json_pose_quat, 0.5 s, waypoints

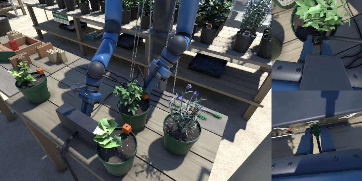R 642 -3 62, 51 0 -86, -1 -100 0, 22. L 444 213 189, 53 -30 -80, -51 -86 -1, 22. Base. Camera 946 492 669, -63 -42 -65, -56 83 0
{"right": {"position": [0.642, -0.003, 0.062], "rotation": [0.001, 0.965, -0.002, 0.263], "gripper": 0.022}, "left": {"position": [0.444, 0.213, 0.189], "rotation": [0.078, 0.914, -0.251, 0.310], "gripper": 0.022}, "base": [0.000, 0.000, 0.000]}

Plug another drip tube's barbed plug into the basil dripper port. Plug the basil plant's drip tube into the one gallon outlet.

{"right": {"position": [0.571, -0.098, 0.161], "rotation": [0.049, 0.940, -0.159, 0.297]}, "left": {"position": [0.395, 0.282, 0.246], "rotation": [0.001, 0.890, -0.372, 0.265]}}
